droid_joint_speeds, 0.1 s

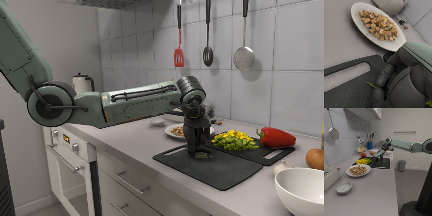R joints 90 21 76 33 -76 -60, 204 -577 913, 3 -2 -100, 85 -53 3, 0, tips 22 44 129, 25 67 130, 8 53 89, -14 49 80. Torso joints 785. Camera -528 -320 1228, 96 -20 -20, -21 -98 -4

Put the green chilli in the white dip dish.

[0.00, -0.01, 0.01, 0.00, 0.00, 0.00, 1.00, -0.001, 0.010, -0.005, 0.000, 0.000, 0.000, 0.000, 0.000, -0.021, 0.000, 0.000, -0.015, 0.000]
